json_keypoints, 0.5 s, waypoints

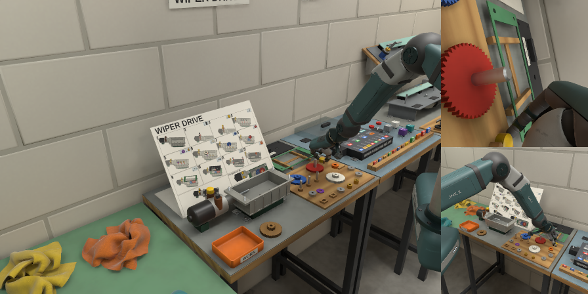R 572 470 874, 48 -11 -87, 23 97 0, 9, tips 15 29 125, 15 63 126, 7 44 74. Base. Camera -648 315 1472, 82 40 -41, 43 -90 -4
{"arm": {"points": [514.1, 483.0, 978.1, 568.9, 455.3, 874.0, 575.5, 483.9, 874.0], "thumb": [15.2, 29.1, 124.5], "index": [15.2, 63.4, 125.9], "middle": [6.5, 43.6, 74.0]}, "base": [0.0, 0.0, 0.000]}

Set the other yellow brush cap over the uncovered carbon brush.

{"arm": {"points": [514.1, 482.9, 994.7, 569.8, 460.0, 890.4, 574.3, 479.5, 890.5], "thumb": [17.2, 45.9, 120.1], "index": [17.6, 48.1, 120.0], "middle": [6.6, 43.8, 68.8]}, "base": [0.1, 0.0, -0.001]}
